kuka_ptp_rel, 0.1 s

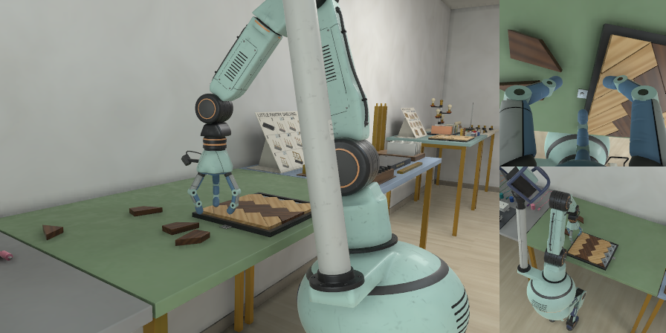R joints -9 -2 134 -4 37 123, 295 45 852, 0 -1 -100, -35 -94 1, 70, tips 0 -43 146, 37 22 146, -37 22 146. Torso joints 147. Base. Camera -373 793 1130, 59 -79 -17, -80 -60 2

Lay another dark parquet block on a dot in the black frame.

PTP_REL {A1 -5.21, A2 0.98, A3 -0.81, A4 -1.57, A5 0.77, A6 5.69}
GRIP(70.0)
